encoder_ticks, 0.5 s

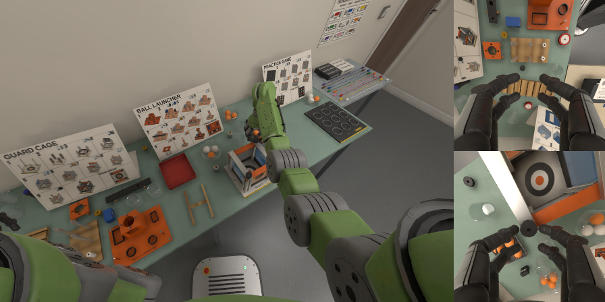R joints -2 41 17 43 135 127 45, 659 -181 171, -1 0 -100, -3 100 0, 31, tips 18 -24 146, 18 23 146, -18 22 146, -18 -23 146. L joints 70 -5 89 33 70 -159 26, 232 617 284, 0 -1 -100, -89 -46 0, 30, tips 18 23 146, 18 -23 147, -18 -23 147, -18 23 146. Torso joints 818. Base. Camera 107 -3 834, 58 -4 -81, -6 -100 0
2030,2514,2246,2536,3581,3493,2556,31,18,-24,146,18,23,146,-18,22,146,-18,-23,146,2850,1990,3056,2424,2841,242,2348,30,18,23,146,18,-23,147,-18,-23,147,-18,23,146,818,0,0,2048

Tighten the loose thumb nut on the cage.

2011,2441,2364,2493,3582,3490,1832,31,18,-24,146,18,23,146,-18,23,146,-18,-23,147,2850,1989,3057,2424,2841,242,2348,31,18,23,146,18,-23,147,-18,-23,147,-18,23,146,818,0,0,2048
